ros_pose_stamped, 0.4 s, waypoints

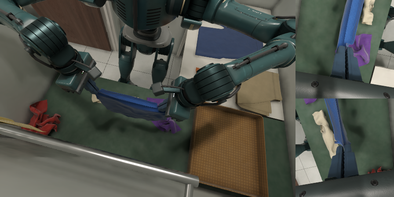R 461 -56 1103, 6 18 -98, 100 1 6, 2. L 456 183 1100, 4 -34 -94, -100 -2 -4, 2. Base. Camera 603 151 1530, -35 -5 -93, -26 96 5
right_pose: {position: {x: 0.4610, y: -0.0563, z: 1.1029}, orientation: {x: -0.698, y: -0.709, z: -0.086, w: 0.045}}
right_gripper: {position: 0.0021}
left_pose: {position: {x: 0.4562, y: 0.1832, z: 1.1004}, orientation: {x: 0.702, y: -0.691, z: 0.137, w: 0.107}}
left_gripper: {position: 0.0022}
base: {forward: 0.0000, left: 0.0000, turn_left: 0.000}

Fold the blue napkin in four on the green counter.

right_pose: {position: {x: 0.4646, y: -0.0737, z: 1.0756}, orientation: {x: -0.697, y: -0.712, z: -0.072, w: 0.034}}
right_gripper: {position: 0.0058}
left_pose: {position: {x: 0.4582, y: 0.1710, z: 1.0725}, orientation: {x: 0.703, y: -0.691, z: 0.132, w: 0.104}}
left_gripper: {position: 0.0000}
